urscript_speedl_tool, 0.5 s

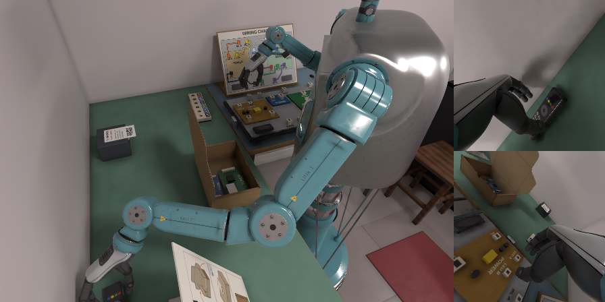R 118 574 1068, 0 100 0, -89 0 -46, 40, tips 15 20 124, 21 74 125, 4 75 125. L -256 671 231, 10 91 -39, 87 10 48, 56, tips 15 -11 124, 21 -82 126, 4 -82 125. Base. Camera 728, 1 67 74, 100 -1 0

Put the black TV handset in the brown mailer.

speedl(in_tool([0.000, 0.000, 0.000, 0.00, 0.00, 0.00]), a=5) # right
rq_move(149) # right
set_thumb([0.000, 0.000, 0.000]) # right
set_index([0.000, 0.000, 0.000]) # right
set_middle([0.000, 0.000, 0.000]) # right
speedl(in_tool([0.022, -0.001, 0.044, 0.01, 0.00, 0.02]), a=5) # left
rq_move(105) # left
set_thumb([0.000, 0.000, 0.000]) # left
set_index([0.000, 0.000, 0.000]) # left
set_middle([0.000, 0.000, 0.000]) # left
set_base([0.000, 0.000, 0.000])
